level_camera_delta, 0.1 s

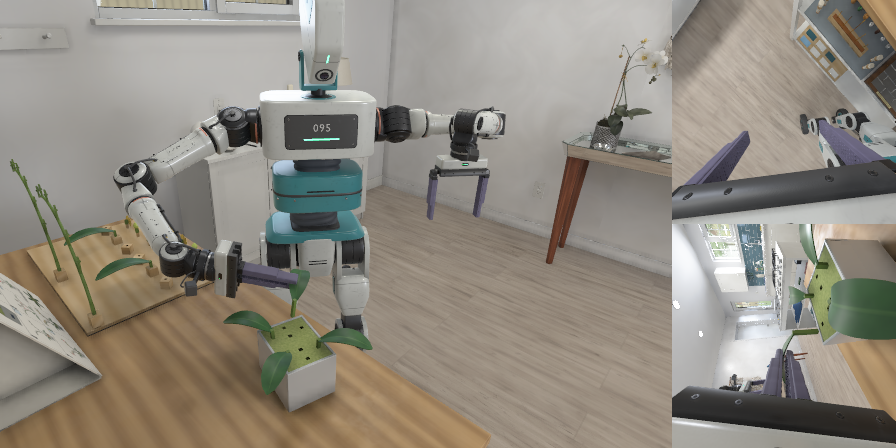R -86 527 805, 98 17 -4, -15 96 22, 6. L 343 495 1119, 0 100 0, -99 0 -16, 128. Base. Camera 713, 1 43 90, 100 -2 0

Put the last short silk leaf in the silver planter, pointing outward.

R517509492498517485494 L500500500 B500500500
